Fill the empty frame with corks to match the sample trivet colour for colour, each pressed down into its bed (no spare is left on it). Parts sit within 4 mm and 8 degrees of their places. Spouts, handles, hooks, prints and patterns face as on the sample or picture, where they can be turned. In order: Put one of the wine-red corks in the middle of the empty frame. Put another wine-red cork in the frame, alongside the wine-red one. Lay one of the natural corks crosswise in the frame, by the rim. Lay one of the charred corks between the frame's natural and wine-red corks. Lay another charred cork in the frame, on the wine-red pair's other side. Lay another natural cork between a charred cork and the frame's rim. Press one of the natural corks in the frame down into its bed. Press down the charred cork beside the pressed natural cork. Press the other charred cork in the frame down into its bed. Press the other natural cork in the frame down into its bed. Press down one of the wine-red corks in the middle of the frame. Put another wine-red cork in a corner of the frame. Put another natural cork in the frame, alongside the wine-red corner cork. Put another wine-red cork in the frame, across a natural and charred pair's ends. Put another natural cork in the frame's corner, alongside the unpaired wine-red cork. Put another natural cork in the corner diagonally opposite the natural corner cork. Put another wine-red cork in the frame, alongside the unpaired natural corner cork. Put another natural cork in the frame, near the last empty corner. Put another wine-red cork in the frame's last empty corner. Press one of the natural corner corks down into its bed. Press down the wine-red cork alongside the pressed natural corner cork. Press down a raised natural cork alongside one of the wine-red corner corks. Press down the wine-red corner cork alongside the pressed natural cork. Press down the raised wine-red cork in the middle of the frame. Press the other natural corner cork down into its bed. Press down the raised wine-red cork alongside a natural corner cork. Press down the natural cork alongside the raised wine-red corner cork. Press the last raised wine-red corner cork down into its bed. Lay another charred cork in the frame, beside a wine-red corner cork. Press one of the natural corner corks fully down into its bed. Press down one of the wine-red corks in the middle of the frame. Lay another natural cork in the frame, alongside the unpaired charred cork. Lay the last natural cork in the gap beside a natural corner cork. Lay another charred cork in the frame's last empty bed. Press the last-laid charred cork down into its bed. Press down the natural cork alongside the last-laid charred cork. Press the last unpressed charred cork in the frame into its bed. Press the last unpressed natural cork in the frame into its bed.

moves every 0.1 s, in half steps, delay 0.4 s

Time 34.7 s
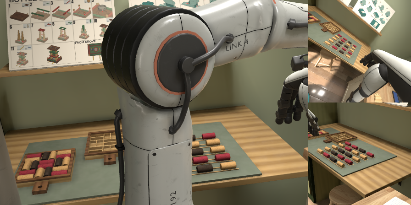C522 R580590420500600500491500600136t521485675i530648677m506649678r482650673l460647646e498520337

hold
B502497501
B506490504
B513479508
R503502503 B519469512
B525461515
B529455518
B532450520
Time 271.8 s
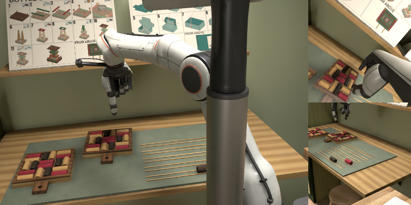C522 R455612533500600500489500599040t521524677i521609678m509562605r486557594l470555585e526551418

hold
hold
hold
hold
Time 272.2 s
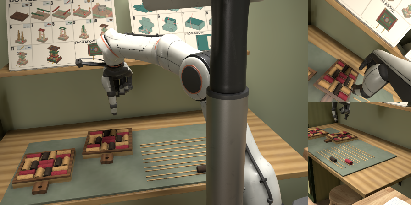C522 R455612533500600500489500599040t521524677i521609678m509562605r486557594l470555585e526551418

hold
hold
hold
hold
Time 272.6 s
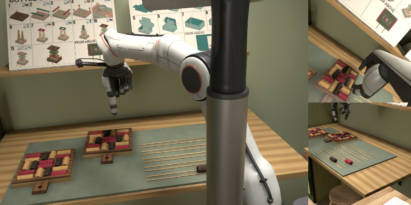C522 R455612533500600500489500599040t521524677i521609678m509562605r486557594l470555585e526551418

done
